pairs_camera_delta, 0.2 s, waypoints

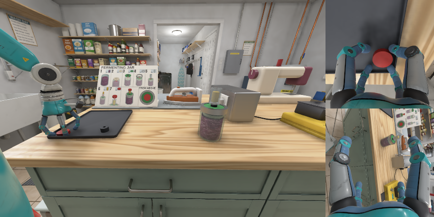R 387 -53 -52, -53 29 79, 68 -42 61, 126, tips 0 -73 123, 72 0 123, 0 72 123, -72 0 123. L -394 87 434, 0 95 32, 72 22 -66, 51, tips 0 33 123, 32 0 123, 0 -32 123, -32 0 123. Base. Head 40 19. Camera 245, 0 -94 -33

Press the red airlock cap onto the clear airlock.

R: position x=+0 y=+0 z=+0 | L: position x=+0 y=+0 z=+0 grip=-9 thumb thumb_x=+0 thumb_y=-6 thumb_z=+0 index index_x=-5 index_y=+0 index_z=+0 middle middle_x=+0 middle_y=+4 middle_z=+0 ring ring_x=+5 ring_y=+0 ring_z=+0 | head pan=-0.1 tilt=+0.0
